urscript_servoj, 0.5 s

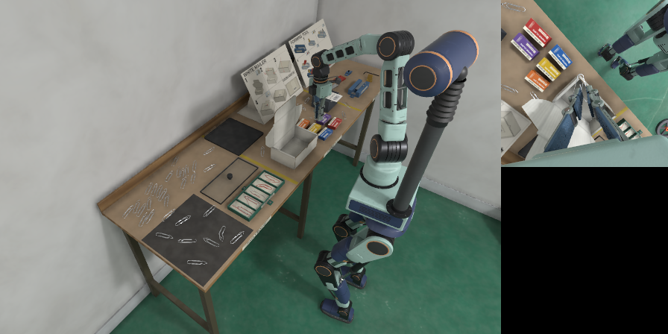R joints 58 18 32 110 -13 60 -76, 383 -219 201, -8 1 -100, -83 56 7, 11. Torso joints 382. Base. Camera -38 1096 1186, 37 -61 -70, -86 -51 -2
servoj([1.0087, 0.3138, 0.5617, 1.9115, -0.2259, 1.0511, -1.3195])
rq_move(234)
set_torso([0.382])
set_base([0.000, 0.000, 0.0000])

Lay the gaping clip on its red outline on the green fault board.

servoj([0.8426, 0.2876, 0.5999, 2.1115, -0.1416, 0.9111, -0.9211])
rq_move(255)
set_base([0.000, 0.000, 0.0001])
